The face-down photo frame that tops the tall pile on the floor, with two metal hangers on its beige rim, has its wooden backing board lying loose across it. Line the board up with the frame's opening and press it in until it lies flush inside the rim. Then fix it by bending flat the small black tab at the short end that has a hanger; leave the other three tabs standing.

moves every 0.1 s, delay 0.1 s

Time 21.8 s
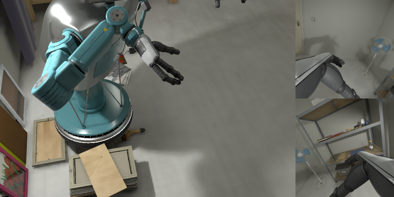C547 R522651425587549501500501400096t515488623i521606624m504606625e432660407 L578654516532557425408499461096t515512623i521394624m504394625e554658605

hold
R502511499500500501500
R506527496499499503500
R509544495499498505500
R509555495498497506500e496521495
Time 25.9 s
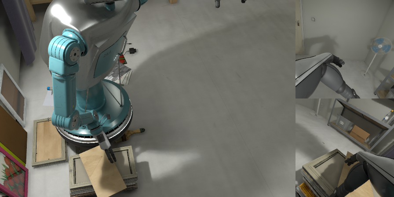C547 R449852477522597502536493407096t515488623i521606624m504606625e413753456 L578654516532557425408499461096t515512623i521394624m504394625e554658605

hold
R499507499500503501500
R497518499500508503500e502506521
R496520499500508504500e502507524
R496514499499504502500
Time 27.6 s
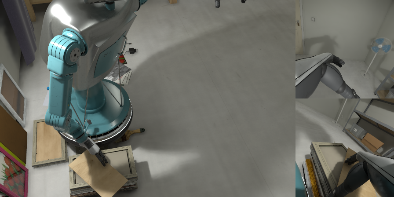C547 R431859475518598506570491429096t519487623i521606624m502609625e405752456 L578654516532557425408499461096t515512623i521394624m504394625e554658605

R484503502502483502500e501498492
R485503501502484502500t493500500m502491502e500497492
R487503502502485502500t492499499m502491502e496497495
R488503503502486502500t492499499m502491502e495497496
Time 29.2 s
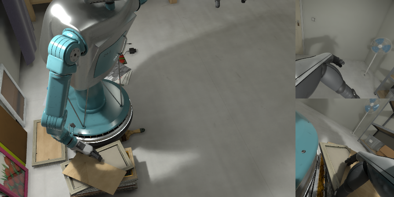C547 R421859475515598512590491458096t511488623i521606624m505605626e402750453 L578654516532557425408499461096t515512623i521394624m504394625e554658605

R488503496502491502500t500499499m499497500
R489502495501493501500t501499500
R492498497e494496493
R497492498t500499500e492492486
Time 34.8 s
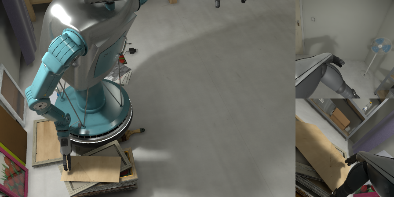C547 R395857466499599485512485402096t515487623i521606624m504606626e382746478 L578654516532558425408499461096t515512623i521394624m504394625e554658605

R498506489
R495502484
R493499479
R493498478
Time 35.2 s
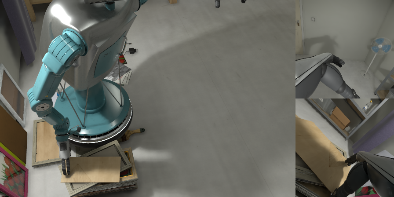C547 R393858459499599485512485402096t515487623i521606624m504606626e382746475 L578654516532557425408499461096t515512623i521394624m504394625e554658605

R494498478e497496484
R494499479
R496500481
R497499484
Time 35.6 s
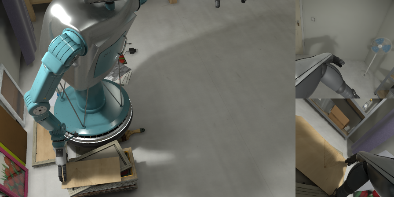C547 R391857451499599485512485402096t515487623i521606624m504606626e381745469 L578654516532557425408499461096t515512623i521394624m504394625e554658605

R498494490
R502489497
R515487499501498503500
R531487499502495506500
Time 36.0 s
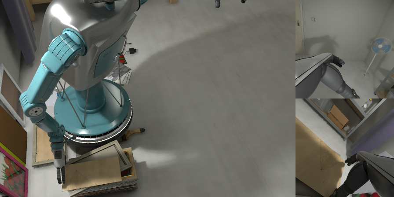C547 R393854448497599485513486402096t515487623i521606624m504606626e378741465 L578654516532557425408499461096t515512623i521394624m504394625e554658605

R543490499503493509500
R549494499504491511500e510504486
R552496498504490511500e517508487
R552497498504490511500e521511490
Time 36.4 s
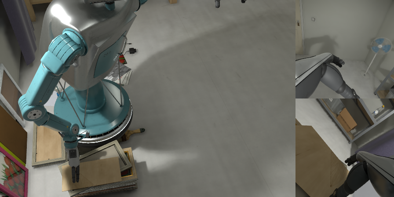C547 R413850448484598489526494404096t515487623i521606624m504606626e381742459 L578654516532558425408499461096t515512623i521394624m504394625e554658605

R552499498504491511500e525513493
R552500498504491511500
R549501498504491511500
R543503498504492510500
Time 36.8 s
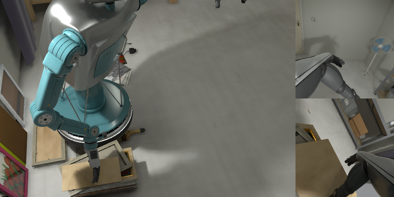C547 R434850447469595491539504408096t515487623i521606624m504606626e393748458 L578654516532557425408499461096t515512623i521394624m504394625e554658605

R536506498503493507500
R529508499502495505500
R517506500
R506502500
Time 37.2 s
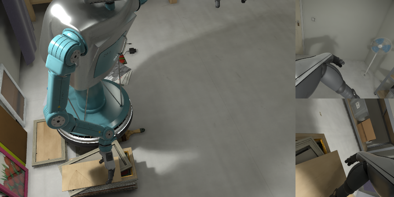C547 R446853447462592492545511411096t515487623i521606624m504606626e404752459 L578654516532558425408499461096t515512623i521394624m504394625e554658605

R500500500500500500500
R500500500
hold
R500501500
R500508499
R500515498
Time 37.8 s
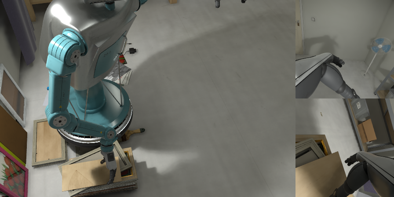C547 R446853447462592492545511411096t515487623i521606624m504606626e405753460 L578654516532557425408499461096t515512623i521394624m504394625e554658605

R498512500
R497505504
R495501509
R493500513
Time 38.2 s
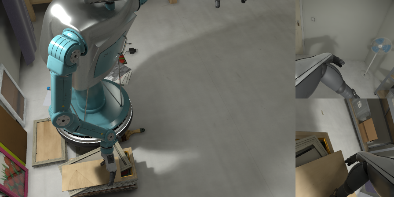C547 R445857448462592492545511411096t515487623i521606624m504606626e406754462 L578654516532557425408499461096t515512623i521394624m504394625e554658605

R492500515e495500503
R492500515
R492500514
R492500515
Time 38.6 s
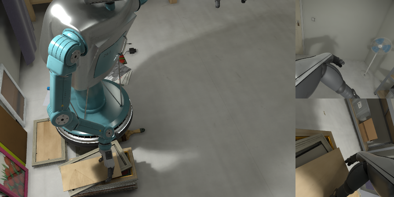C547 R442857454462592492545511411096t515487623i521606624m504606626e404754464 L578654516532558425408499461096t515512623i521394624m504394625e554659605

R492500513
R494500512
R495500510
R496499509
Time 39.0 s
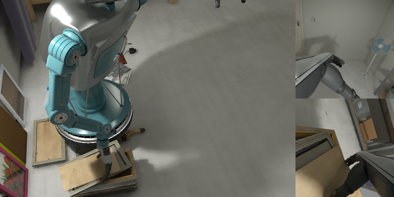C547 R439857459462592492545511411096t515487623i521606624m504606626e402754466 L578654516532557425408499461096t515512623i521394624m504394625e554659605

R497495504
R497490500500501500500
R483487493500507500500
R466486488500515500500
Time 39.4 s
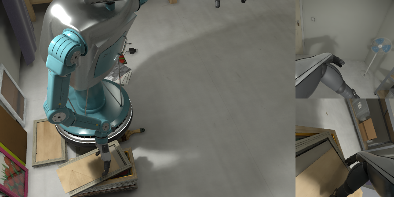C547 R437854461462592493543511411096t515487623i521606624m504606626e398752465 L578654516532557425408499461096t515512623i521394624m504394625e554659605

R454489483500522500500e473486489
R449494481500527500500e476486490
R447499478500529500500
R447503477500529501500
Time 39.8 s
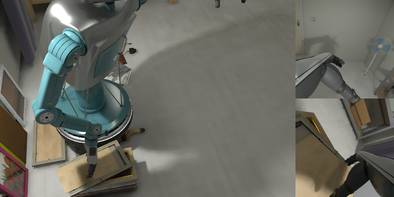C547 R417850454462592506511511401096t515487623i521606624m504606626e387746461 L578654516532557425408499461096t515512623i521394624m504394625e554658605

R453506478500526501500
R460508481500522500500
R469511485500516500500
R477513490499510500500
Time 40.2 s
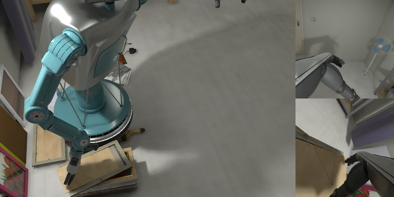C547 R398853445467592519475511404096t515487623i521606624m504606626e383744460 L578654516532558425408499461096t515512623i521394624m504394625e554658605

R491511496
R502506502
R510502505
R513501506
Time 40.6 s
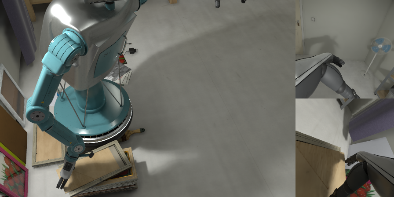C547 R395857444468592521469510405096t515487623i521606624m504606626e385745461 L578654516532557425408499461096t515512623i521394624m504394625e554658605

R514500507
R513500508e506504500
R512500507
R511500505
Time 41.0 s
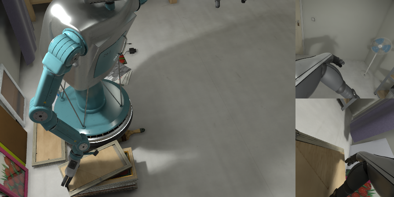C547 R401857447468592520469510405096t515487623i521606624m504606626e388747462 L578654516532557425408499461096t515512623i521394624m504394625e554659605

R510500505
R507499505501501500500
R501492506501503500500
R494485509500506500500
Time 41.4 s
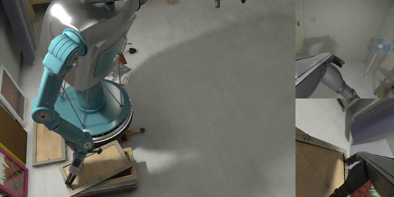C547 R405857449468592522468511406096t515487623i521606624m504606626e388747463 L578654516532557425408499461096t515512623i521394624m504394625e554658605

R488485514500516500500
R484489518500525500500
R481494520500530501500
R480497519500530501500
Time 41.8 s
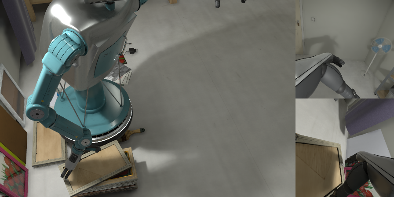C547 R399851456475592529444511418096t515487623i521606624m504606626e382745466 L578654516532557425408499461096t515512623i521394624m504394625e554658605

R481501517500528500500e493497509
R482504514500525500500e495498507
R484508512500520500500e500500507
R488510509500515500500e503502506
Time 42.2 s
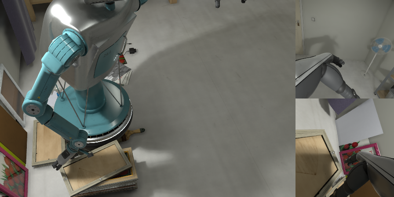C547 R392852463488592537417511446096t515487623i521606624m504606626e380744470 L578654516532558425408499461096t515512623i521394624m504394625e554658605

R493507504500508500500
hold
R500500499500500500500
hold
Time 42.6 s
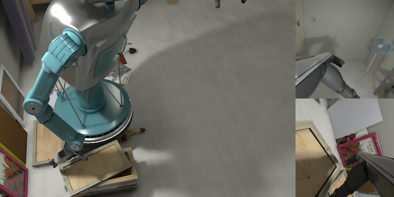C547 R389854465492592538411511455096t515487623i521606624m504606626e381745471 L578654516532557425408499461096t515512623i521394624m504394625e554658605

R500501500
R501506499
R503512499
R504513500
R504511502
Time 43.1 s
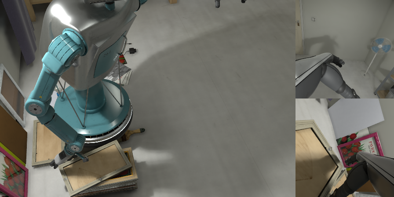C547 R390858464492592538411511455096t515487623i521606624m504606626e385747471 L578654516532558425408499461096t515512623i521394624m504394625e554658605

R505507507
R508503511
R511500515
R513500517
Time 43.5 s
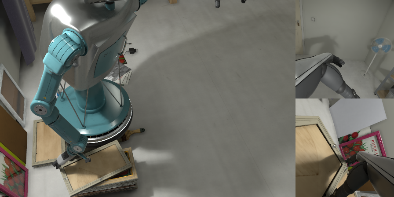C547 R393860468492592538411511455096t515487623i521607624m504606626e388749473 L578654516532557425408499461096t515512623i521394624m504394625e554658605

R512500517
R512500515
R511500514
R509499512i500498501
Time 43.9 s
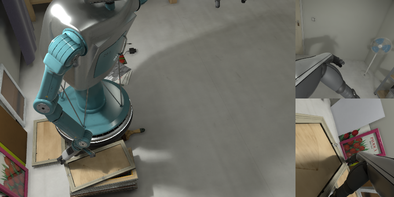C547 R398860475492592538411511455096t515487623i521607624m504606626e390750477 L578654516532557425408499461096t515512623i521394624m504394625e554658605

R503493506
R500486501t500508502m500498500
R505483497499500500500t500514502i501500500m500492500
R516483494497501500500t500514501i500501500m500489500e495497496
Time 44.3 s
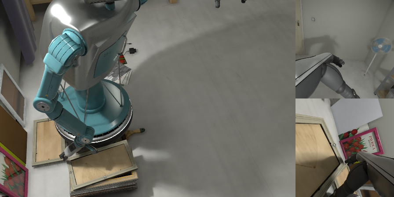C547 R400856477492592538411511455096t515491624i521605624m504605626e386748478 L578654516532557425408499461096t515512623i521394624m504394625e554658605

R530487491492502499500t500505500m500489500e506504499
R541493489487502499500t500503500m500496500e518509504
R547498488485502498500m500496500e527513506
R547501487485502498500t500506500i500497501m500500499
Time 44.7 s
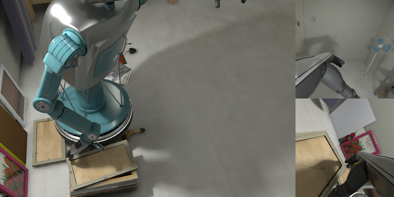C547 R414852472494597524410506456083t516502625i521605625m504594626e392751479 L578654516532557425408499461096t515512623i521394624m504394625e554658605

R543504488486501498500t500518500i500489503m500495500
R538505490487501499500t499500500i500496501m500498500
R532507491489502499500i500494499
R527508493491501499500i500497498
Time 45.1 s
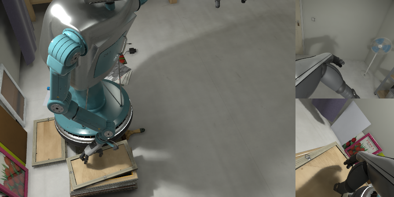C547 R431853467497600505410499457068t515510625i521596627m504590625e407756482 L578654516532557425408499461096t515512623i521394624m504394625e554658605

R516505496494500499500i500495498
Rt501510500i500500501m500496500
Rt502524498i500492502m500492499
Rt500497500i500498500m500501500
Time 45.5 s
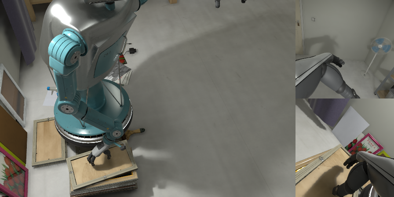C547 R437855465498600498409497458066t515510625i521592627m504588625e412757482 L578654516532557425408499461096t515512623i521394624m504394625e554658605

R500501500
R500505500i500503498
R500509500
R499511500
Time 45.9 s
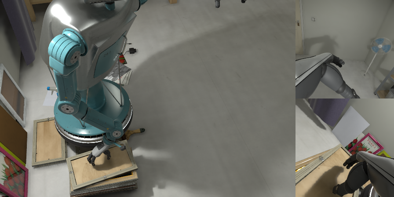C547 R437857465498600498409498458071t515504625i521589626m504590625e413757482 L578654516532557425408499461096t515512623i521394624m504394625e554658605

R500510500
R500508500
R500506500
R500503500
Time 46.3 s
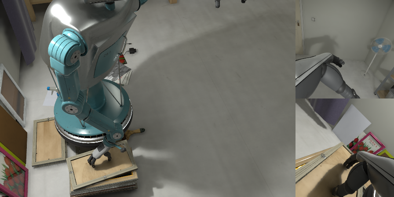C547 R437860465498600498409497458072t515503625i521590625m504590625e417757482 L578654516532557425408499461096t515512623i521394624m504394625e554658605

R500501500
R500496500
R498490500t501501499
R489485496500501500500
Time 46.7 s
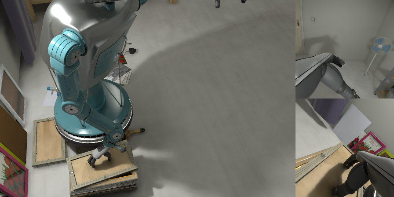C547 R437859465499600498409498458072t515503625i521590625m504590625e414757482 L578654516532558425408499461096t515512623i521394624m504394625e554659605

R478484492e466495493
R467487487501501499500t500499500
R460492484501502499500
R457496483501502499500e465488496
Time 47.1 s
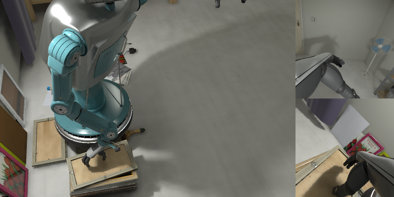C547 R426853461500600499409499460072t515503624i521590625m504590625e399754479 L578654516532557425408499461096t515512623i521394624m504394625e554659605

R456498482501502499500e468487500
R455499482
R456500483500501499500
R459502484500501498500
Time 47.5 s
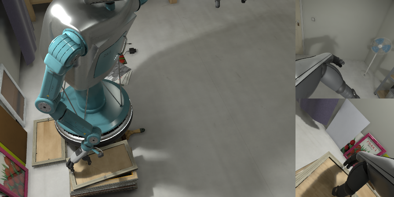C547 R408853453501600500408501462072t515503624i521590625m504590625e386748477 L578654516532557425408499461096t515512623i521394624m504394625e554659605

R463503486501502498500
R468504488
R474506490
R485504494
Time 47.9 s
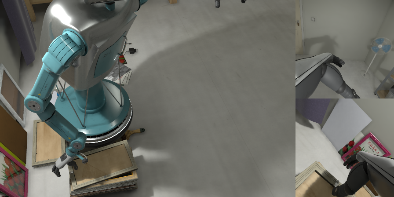C547 R393854447503600501407503464072t515503624i521590625m504590625e380745474 L578654516532557425408499461096t515512623i521394624m504394625e554659605

hold
R500500500
hold
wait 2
R502506500
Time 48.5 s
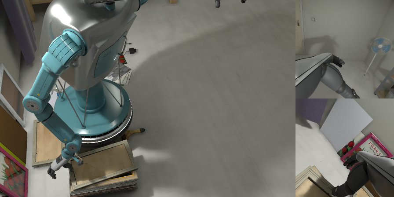C547 R390855446503600501407503464072t515503624i521590625m504590625e380745474 L578654516532557425408499461096t515512623i521394624m504394625e554659605

R503512500
R503511500
R501507500
R500505500
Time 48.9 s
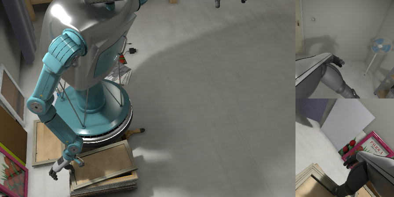C547 R391859446503600501407503464072t515503624i521590625m504590625e384747474 L578654516532557425408499461096t515512623i521394624m504394625e554659605

R500504500
R501503501
R502504501
R503505502
R504505502t500500501
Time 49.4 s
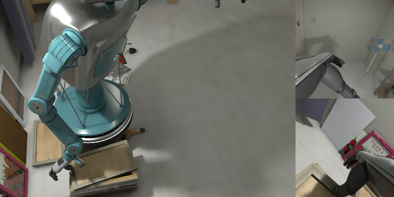C547 R391860446504600501407504464071t515504624i521590625m504590625e385748474 L578654516532557425408499461096t515512623i521394624m504394625e554659605

R504506502
R504506503
R505507503t501497501
R504508503t501498500
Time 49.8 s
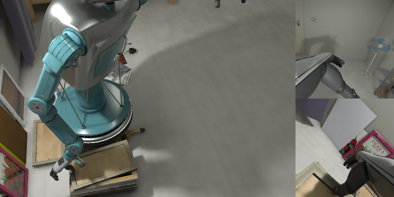C547 R393861447505600502407505464072t515504625i521590625m504590625e386748474 L578654516532558425408499461096t515512623i521394624m504394625e554659605

R503505502
R502504501
R501505501
R501505501
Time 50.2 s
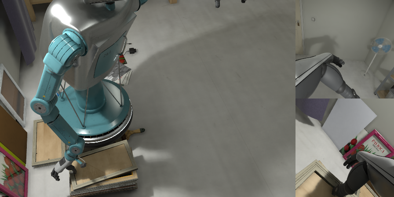C547 R393861447504600501407504464072t515503624i521590625m504590625e387749474 L578654516532557425408499461096t515512623i521394624m504394625e554659605

R501505501
hold
hold
R502492502t501495500i500504500m500504500e494496498
R504477504
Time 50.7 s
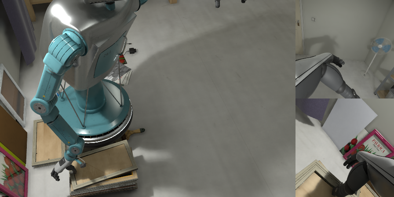C547 R393861447505600502407505464073t515503624i521590625m504591625e386748474 L578654516532557425408499461096t515512623i521394624m504394625e554659605

R506462507
R509454510t499500500
R510456511e477483517
R509464510
